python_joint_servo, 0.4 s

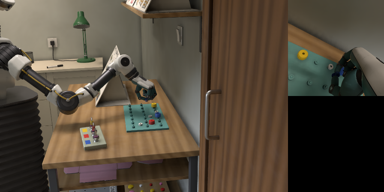R joints 40 38 88 13 -91 36, 556 -533 79, 1 0 -100, 72 -70 1, 1, tips 18 34 106, 19 57 108, 7 44 65, -9 40 59, -21 41 53. Torso joints 238. Base. Camera -393 -1724 594, 59 75 -30, 78 -62 -3
arm.servo_j([0.699, 0.665, 1.535, 0.227, -1.592, 0.623])
arm.gripper.move(0.001)
arm.move_thumb(0.018, 0.034, 0.106)
arm.move_index(0.019, 0.057, 0.108)
arm.move_middle(0.007, 0.044, 0.065)
arm.move_ring(-0.009, 0.040, 0.059)
arm.move_little(-0.021, 0.041, 0.053)
torso.move(0.238)
base.move(0.000, 0.000, 0.000)

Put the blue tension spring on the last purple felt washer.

arm.servo_j([0.461, 0.912, 1.787, 0.470, -1.611, 0.829])
arm.gripper.move(0.000)
arm.move_thumb(0.018, 0.038, 0.105)
arm.move_index(0.019, 0.053, 0.107)
arm.move_middle(0.007, 0.045, 0.064)
arm.move_ring(-0.010, 0.043, 0.057)
